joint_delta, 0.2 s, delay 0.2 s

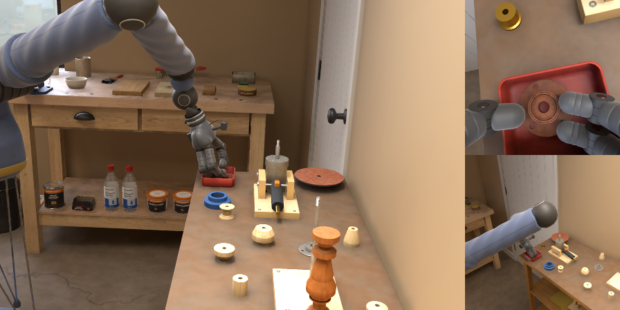R joints 7 116 -25 132 -58 -17 -75, 505 -681 886, 30 -32 -90, -91 -39 -16, 30, tips 0 -28 158, 15 24 160, -15 25 160. Torso joints 579. Base. Camera -795 -1696 1504, 76 57 -32, 61 -79 4

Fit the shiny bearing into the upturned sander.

R524527506504492537503506t500498500i500504500m500504500 B500500500
